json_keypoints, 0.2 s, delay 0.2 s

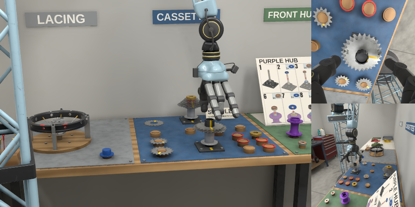R 572 267 138, 1 -2 -100, -6 -100 2, 95, tips 0 -60 176, 30 124 157, 0 58 178, -30 122 159. Base. Camera -48 -920 489, 32 92 -24, 94 -33 -2
{"arm": {"points": [571.1, 269.7, 258.4, 575.5, 324.6, 137.4, 568.7, 210.1, 139.5], "thumb": [0.0, -60.2, 176.0], "index": [30.3, 124.2, 156.9], "middle": [0.0, 57.9, 178.4], "ring": [-30.3, 122.4, 159.1]}, "base": [0.0, 0.0, 0.000]}

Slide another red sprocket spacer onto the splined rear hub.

{"arm": {"points": [615.0, 260.2, 235.2, 627.8, 301.0, 114.7, 603.5, 216.3, 115.7], "thumb": [0.0, -49.5, 176.1], "index": [30.3, 124.2, 157.1], "middle": [0.0, 39.9, 167.4], "ring": [-30.3, 124.5, 157.1]}, "base": [0.1, 0.0, 0.000]}
